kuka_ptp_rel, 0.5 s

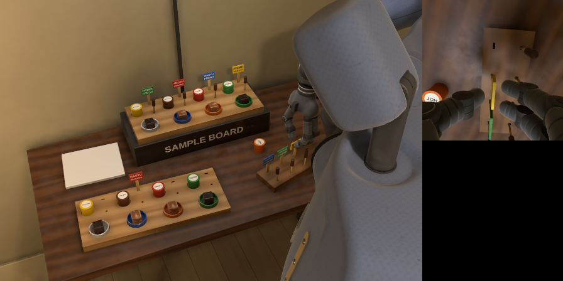R joints 72 116 -105 111 -53 3 -60, 243 -797 109, 9 11 -99, -79 61 0, 20, tips 0 -22 176, 15 21 178, -15 20 178. Torso joints 887. Base. Camera 110 559 1298, 23 -71 -66, -96 -27 -4

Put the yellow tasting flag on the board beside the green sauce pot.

PTP_REL {A1 1.52, A2 -0.60, A3 -2.32, A4 -0.77, A5 0.71, A6 -0.62, A7 -0.47}
GRIP(19.8)
SET_torso({t1 2.3})
